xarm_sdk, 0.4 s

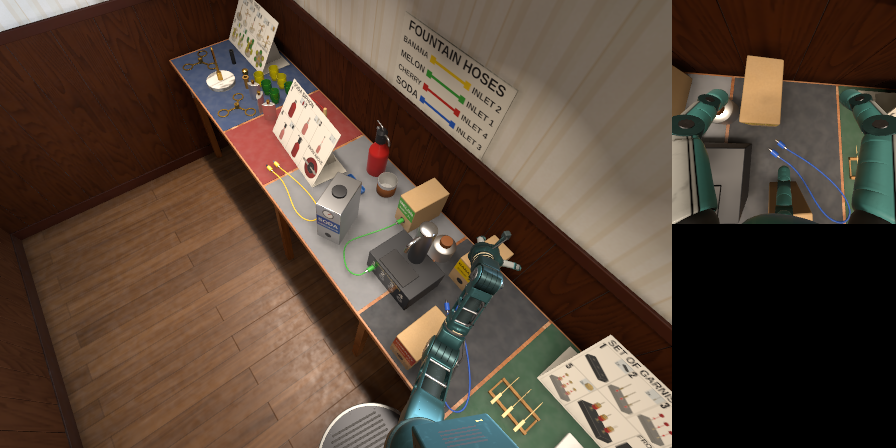R 396 -543 315, 1 -60 -80, -95 23 -19, 141, tips 0 -78 153, 68 39 153, -68 40 153. Base. Camera 178 145 1374, 46 -24 -86, -44 -90 2
arm.set_servo_cartesian([396.3, -542.8, 314.9, -166.6, -34.5, -111.5])
arm.set_gripper_position(808)
arm.move_thumb(0.0, -78.4, 152.7)
arm.move_index(67.8, 39.1, 152.6)
arm.move_middle(-68.5, 39.5, 152.7)
base.move(0.0, 0.0, 0.0)

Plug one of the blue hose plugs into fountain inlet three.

arm.set_servo_cartesian([435.7, -571.1, 235.7, -162.3, -29.7, -116.7])
arm.set_gripper_position(806)
arm.move_index(66.7, 38.8, 152.6)
arm.move_middle(-68.5, 39.4, 152.7)
